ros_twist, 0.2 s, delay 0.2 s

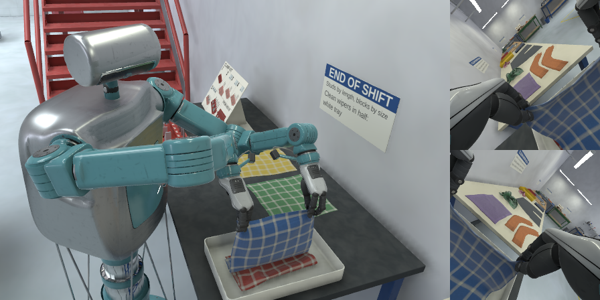R 429 -48 197, 5 -7 -100, 56 -82 9, 0, tips 17 38 125, 21 50 125, 4 46 125. L 601 71 196, 5 -8 -100, -57 82 -9, 0, tips 14 -41 125, 20 -52 126, 3 -47 125. Base. Camera 567 -758 834, -23 84 -49, 96 27 2

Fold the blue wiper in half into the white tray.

right_twist: {linear: {x: 0.033, y: -0.048, z: -0.075}, angular: {x: 0.00, y: 0.00, z: 0.00}}
right_gripper: {position: 0.000}
right_thumb: {thumb_x: 0.000, thumb_y: 0.000, thumb_z: 0.000}
right_index: {index_x: 0.000, index_y: 0.000, index_z: 0.000}
right_middle: {middle_x: 0.000, middle_y: 0.000, middle_z: 0.000}
left_twist: {linear: {x: 0.036, y: -0.047, z: -0.075}, angular: {x: 0.00, y: 0.00, z: 0.00}}
left_gripper: {position: 0.000}
left_thumb: {thumb_x: 0.000, thumb_y: 0.000, thumb_z: 0.000}
left_index: {index_x: 0.000, index_y: 0.000, index_z: 0.000}
left_middle: {middle_x: 0.000, middle_y: 0.000, middle_z: 0.000}
cmd_vel: {linear: {x: 0.000, y: 0.000}, angular: {z: 0.00}}
